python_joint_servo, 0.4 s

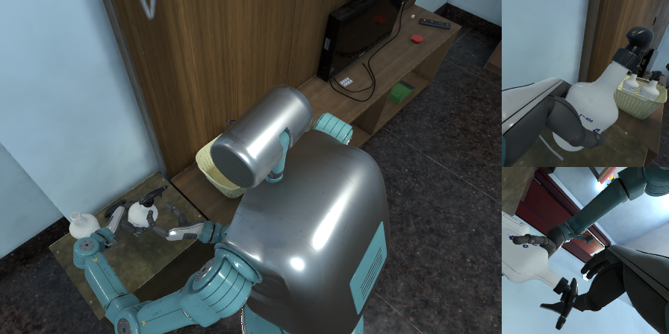R joints 30 0 -73 100 -94 -49 7, 492 116 252, 97 -22 13, 17 94 29, 47, tips 15 16 125, 21 78 125, 4 78 125. L joints 54 31 -33 70 -74 67 157, 581 125 131, -43 -67 -60, -78 61 -12, 61, tips 16 -7 124, 21 -83 125, 4 -84 125. Torso joints 69. Base. Camera -12 404 1225, 31 -48 -82, -83 -56 1
right.servo_j([0.528, -0.007, -1.277, 1.737, -1.639, -0.853, 0.125])
right.gripper.move(0.047)
right.move_thumb(0.015, 0.016, 0.125)
right.move_index(0.021, 0.078, 0.125)
right.move_middle(0.004, 0.078, 0.125)
left.servo_j([0.949, 0.537, -0.576, 1.221, -1.296, 1.175, 2.733])
left.gripper.move(0.061)
left.move_thumb(0.016, -0.007, 0.124)
left.move_index(0.021, -0.083, 0.125)
left.move_middle(0.004, -0.084, 0.125)
torso.move(0.069)
base.move(0.000, 0.000, 0.000)

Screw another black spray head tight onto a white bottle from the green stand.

right.servo_j([0.489, 0.022, -1.163, 1.943, -1.303, -0.783, 0.052])
left.servo_j([1.100, 0.493, -0.656, 1.128, -1.400, 1.204, 2.719])
left.gripper.move(0.047)
left.move_thumb(0.017, -0.044, 0.117)
left.move_index(0.020, -0.058, 0.121)
left.move_middle(0.004, -0.069, 0.122)
